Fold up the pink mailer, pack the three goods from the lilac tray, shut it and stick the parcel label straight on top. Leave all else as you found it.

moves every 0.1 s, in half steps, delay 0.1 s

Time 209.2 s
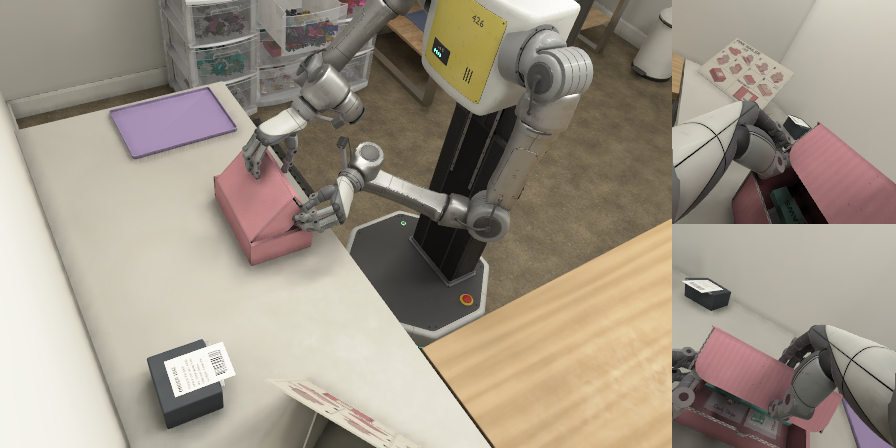C549 R488736491487597480412480457056t512512634i524584636m506585635r489584632e514736589 L506746466411533467471515594000t517458634i525443635m507445635r489451630e624756488

Rt500507500m500498500r500498499 Lt497478490i497515493m499505497r500501500
R500502500495500507500t500507500 Lt498490497i498507498m500502499r500501500
R498504499492502516500t500507500r500499500 Lt500500501i499500500m501500500r500500499
R498504499492502516500t500507499i500499500 Lt500501500i499499500m500499500r500499500
R500502500495502509500t500505499r500499500 Lr500498500
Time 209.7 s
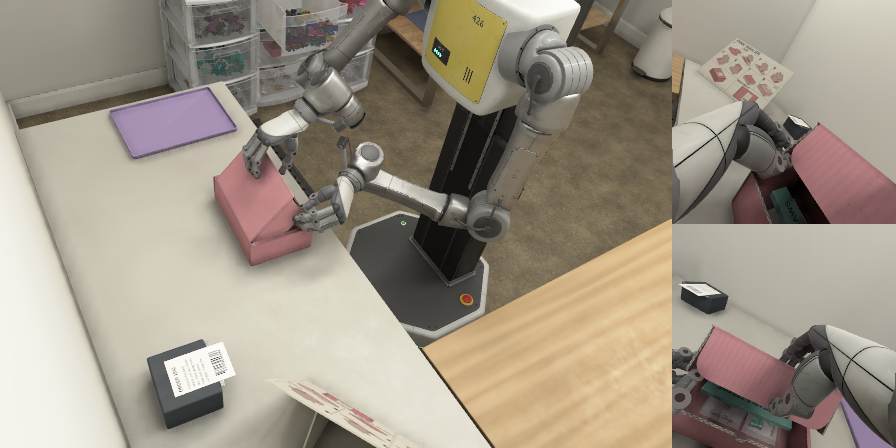C549 R487736491480595477414471459052t513515634i524582635m506584635r489584631e515737591 L506746466411533467471516594001t517460635i525441636m507444636r489451629e624756488

Rt499504499i500499500 Lt500500499i500500499m500499499r500498501
Rt499506500i500496500m500495499 Lt500501499i500499499m500498499r500497500
Rt499507500 Lt499505500i501494500m500494500r500493500
Rt499507500 Lt499507500i500492500m500491501r500488501
Rt499507500r500499500 Lt499504501i500495501r500487501
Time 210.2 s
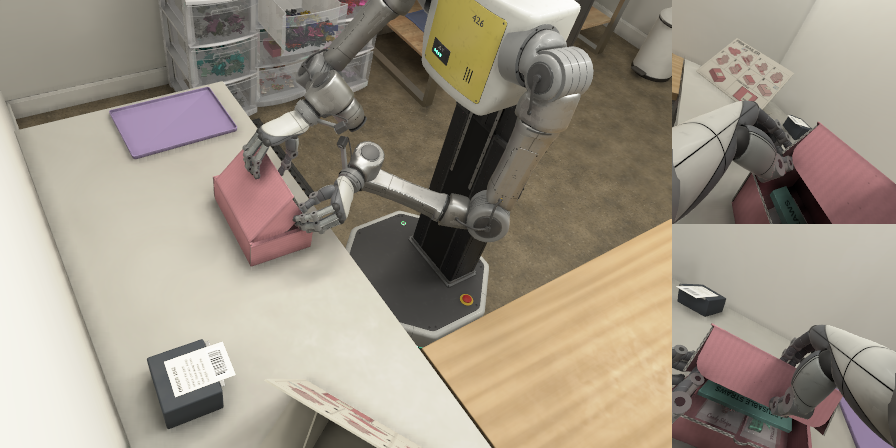C549 R487737491479595476414470459049t513516634i525581635m506582635r489583631e515738591 L506746466411533467471516594012t516464634i525435635m507437635r489443630e624756487

Rt499506500 Lr500491501
Rt499506500 L513502505t500499500
Rt499506499r500499500 L528506510t500499500
Rt499506499 L540508512
Rt498506499 L547506511
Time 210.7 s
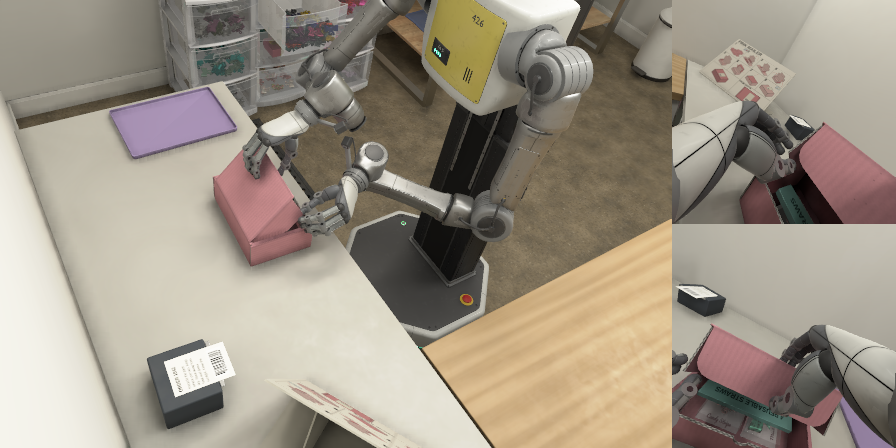C549 R487737491479595476414470459048t513516634i525580635m506582635r489583631e515738591 L511747467411533467471516594015t516465634i525433636m507434636r489434631e629756489

Rt498505499r500499500 L555496494
Rt498505500 L563484472e558494474
Rt498505500 L561478448495502496500e560488452
Rt498507500i500496500m500496500 L551474429490506492500e555482435
R508510503495500509500t498507499m500495500 L528478429483512488500e539478427
